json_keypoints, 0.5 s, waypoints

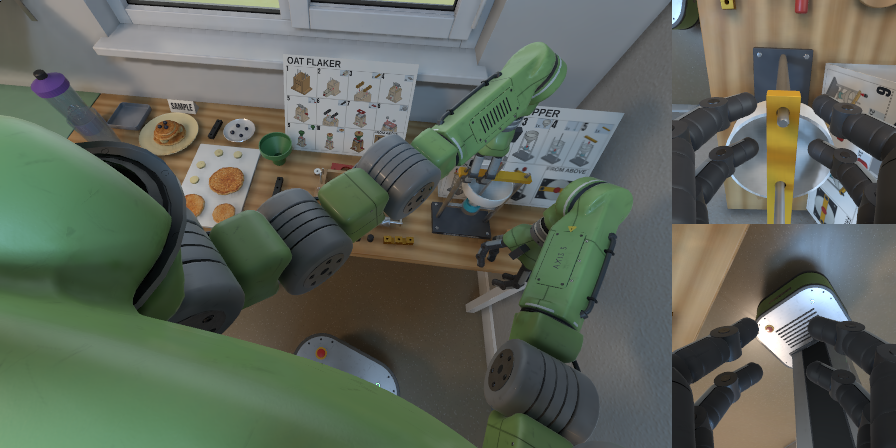R 461 -197 914, -17 12 -98, -58 -82 0, 33, tips 19 -25 147, 18 25 147, -18 24 147, -18 -25 147. L 645 -59 997, 1 -1 -100, 94 35 1, 38, tips 18 27 146, 18 -27 146, -18 -27 146, -18 27 146. Base. Head 27 62. Camera 92 28 1566, 41 22 -88, 46 -89 0
{"right": {"points": [481.2, -211.7, 1031.5, 476.3, -175.6, 914.1, 445.6, -219.1, 914.0], "thumb": [18.6, -24.7, 147.0], "index": [18.4, 24.5, 146.7], "middle": [-18.4, 24.5, 146.6], "ring": [-18.4, -24.6, 146.8]}, "left": {"points": [644.1, -57.9, 1117.2, 671.9, -48.4, 997.4, 618.0, -68.7, 997.1], "thumb": [18.4, 26.9, 146.5], "index": [18.4, -26.7, 146.5], "middle": [-18.4, -26.8, 146.3], "ring": [-18.4, 26.6, 146.4]}, "base": [0.0, 0.0, 0.000], "head": [0.475, 1.082]}

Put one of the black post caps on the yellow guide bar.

{"right": {"points": [481.0, -211.7, 1031.7, 476.1, -175.5, 914.3, 445.3, -219.1, 914.3], "index": [18.4, 24.1, 146.6], "middle": [-18.4, 24.5, 146.5], "ring": [-18.4, -24.7, 146.8]}, "left": {"points": [640.6, -51.8, 1182.8, 671.8, -39.1, 1063.0, 612.9, -67.4, 1062.5], "thumb": [18.4, 30.6, 146.5], "index": [18.4, -30.9, 146.4], "middle": [-18.4, -30.9, 146.2], "ring": [-18.4, 31.4, 146.4]}}
